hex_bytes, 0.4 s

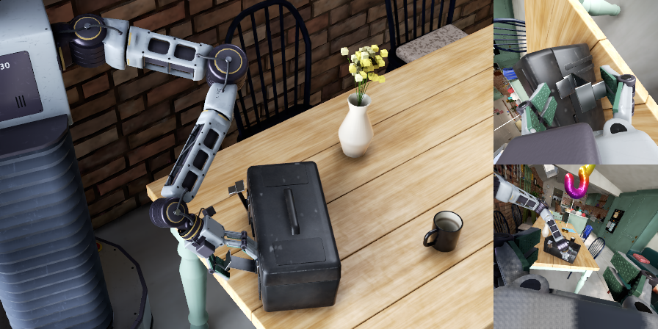R -591 1120 1048, 94 7 33, 34 -3 -94, 112. L -43 1493 1210, 71 70 -7, -70 71 -7, 90. Camera 1621, -1 69 72, 100 2 0

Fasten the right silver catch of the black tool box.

8017FD8068018008000028086927AB7F18077F202F
